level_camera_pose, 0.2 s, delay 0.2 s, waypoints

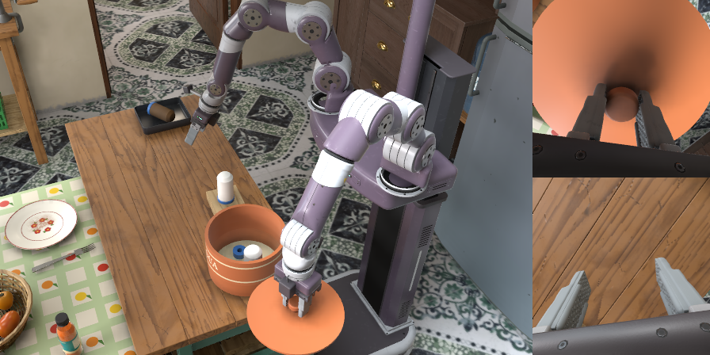R -219 1148 1522, -39 92 8, 34 7 94, 76. L 81 1074 787, 1 100 1, 75 0 -66, 35. Base. Camera 1290, 1 66 75, 100 -1 0
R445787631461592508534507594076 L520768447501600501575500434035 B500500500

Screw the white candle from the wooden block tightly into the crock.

R456783609478597500516504599076 L520768447501600501575500434000
